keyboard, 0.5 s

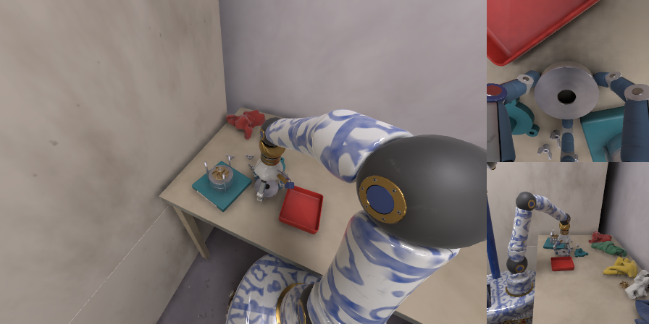R 81 534 372, 0 100 1, -100 0 -10, 81, tips 0 -51 147, 41 24 146, -41 23 147. Base. Camera 554, 0 73 68, 100 0 0

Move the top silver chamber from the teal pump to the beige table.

> r9 z12 thumb 0 -5 0 index 7 3 0 middle -7 3 0
